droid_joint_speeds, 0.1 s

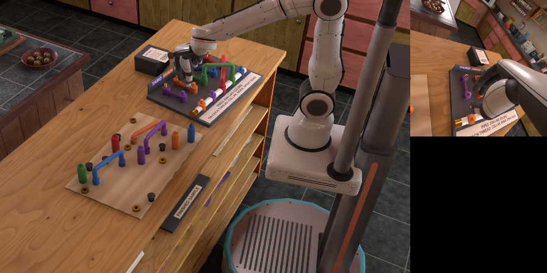R joints -4 -2 123 -63 57 73, 547 -85 157, -1 -5 -100, 56 -83 3, 28, tips 21 41 177, 34 91 178, 9 91 177, -14 57 94, -30 56 84. Torso joints 511. Base. Camera 160 1437 1234, 15 -74 -65, -97 -23 5

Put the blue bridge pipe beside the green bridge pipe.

[-0.45, 0.23, -0.20, -0.03, 0.12, 0.14, 0.79, 0.000, 0.000, 0.000, 0.000, 0.000, 0.000, 0.000, 0.000, 0.000, 0.000, 0.000, 0.000, 0.000, 0.000, 0.000, 0.000, 0.000, 0.000, 0.00]
